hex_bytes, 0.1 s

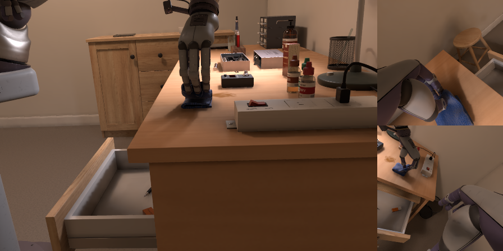R -337 -18 571, 0 100 0, 93 0 -36, 106, tips 16 -12 136, 28 115 137, 6 116 138, -18 116 134. L 2 144 681, -1 100 0, 19 0 98, 0, tips 18 -48 134, 24 -64 138, 5 -62 137, -13 -60 134. Camera 942, -2 32 95, 100 5 0

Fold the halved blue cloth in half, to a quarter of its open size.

800800800800800800000800800800800800800800800800800800800800800800800800800FFF7FF7F27FF80080080080080F7FB800800800
